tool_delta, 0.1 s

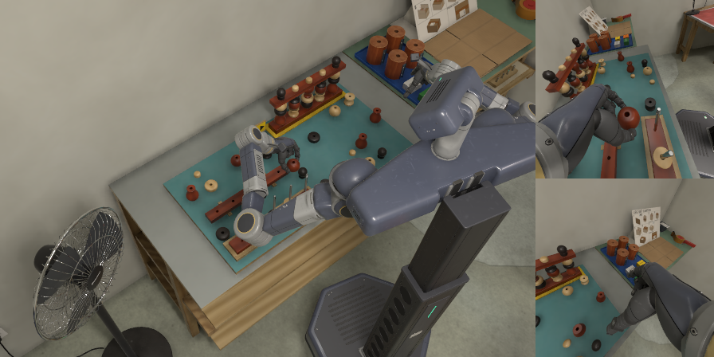R 508 1322 1331, -38 91 14, 36 0 93, 72, tips 15 -12 123, 15 106 124, 6 43 74, -10 40 66, -22 39 60. L 95 1457 1080, 33 92 -22, -57 1 -82, 27, tips 14 -17 124, 15 -74 125, 7 -44 63, -10 -41 57, -22 -42 51. Base. Camera 1650, 1 82 57, 100 -1 0

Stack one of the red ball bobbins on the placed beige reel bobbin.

R500500500500500500499t500500500i500500500m500500501r500500500l500500500 L532538479493501515485t501487498i501513498m500500500r500500500l500500500 B500500500
